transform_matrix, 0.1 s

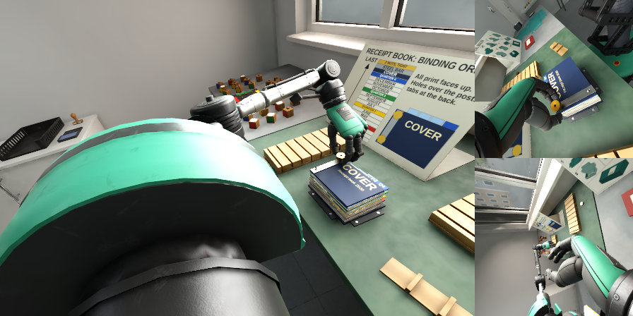R 424 -122 1137, -28 93 25, 70 38 -60, 19, tips 15 30 124, 24 64 125, 6 64 125, -10 40 66, -22 39 59. L 467 486 839, 0 1 -100, -9 100 1, 29, tips 14 -25 124, 24 -70 126, 6 -69 124, -10 -41 60, -22 -40 54. Base. Head 73 34. Camera 111 85 1248, 13 79 -60, 94 -30 -18
right matrix: 0.652 0.703 -0.284 0.424 -0.005 0.378 0.926 -0.122 0.758 -0.602 0.250 1.137; gripper: 0.019; thumb: 0.015 0.030 0.124; index: 0.024 0.064 0.125; middle: 0.006 0.064 0.125; ring: -0.010 0.040 0.066; little: -0.022 0.039 0.059
left matrix: -0.996 -0.085 0.000 0.467 -0.085 0.996 0.008 0.486 0.000 0.008 -1.000 0.839; gripper: 0.029; thumb: 0.014 -0.025 0.124; index: 0.024 -0.070 0.126; middle: 0.006 -0.069 0.124; ring: -0.010 -0.041 0.060; little: -0.022 -0.040 0.054
base: 0.000 0.000 0.000
head: 1.269 0.594

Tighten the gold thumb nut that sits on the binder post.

right matrix: 0.652 0.703 -0.284 0.423 -0.005 0.378 0.926 -0.122 0.758 -0.602 0.250 1.137; little: -0.021 0.039 0.059
left matrix: -0.935 -0.355 0.002 0.465 -0.355 0.935 0.007 0.486 -0.005 0.005 -1.000 0.838; gripper: 0.030; thumb: 0.015 -0.025 0.124; index: 0.024 -0.070 0.125; middle: 0.006 -0.069 0.125; ring: -0.010 -0.039 0.063; little: -0.021 -0.039 0.058
head: 1.266 0.595
